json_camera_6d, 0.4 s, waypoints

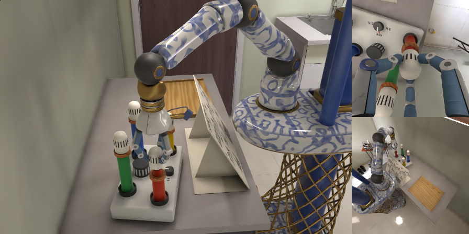R -53 103 862, 3 86 51, -32 49 -81, 32, tips 0 -24 146, 20 12 146, -22 13 146. Base. Camera 1552, -3 -86 -51
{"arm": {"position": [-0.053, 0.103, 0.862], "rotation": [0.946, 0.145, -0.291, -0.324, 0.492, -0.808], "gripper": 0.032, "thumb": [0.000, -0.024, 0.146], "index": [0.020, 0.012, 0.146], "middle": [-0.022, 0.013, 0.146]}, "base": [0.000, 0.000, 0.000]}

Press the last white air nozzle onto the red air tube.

{"arm": {"position": [-0.051, 0.122, 0.874], "rotation": [0.943, 0.148, -0.298, -0.332, 0.492, -0.805], "gripper": 0.018, "thumb": [0.000, -0.003, 0.136], "index": [-0.007, -0.004, 0.130], "middle": [0.005, -0.003, 0.129]}, "base": [0.000, 0.000, 0.000]}
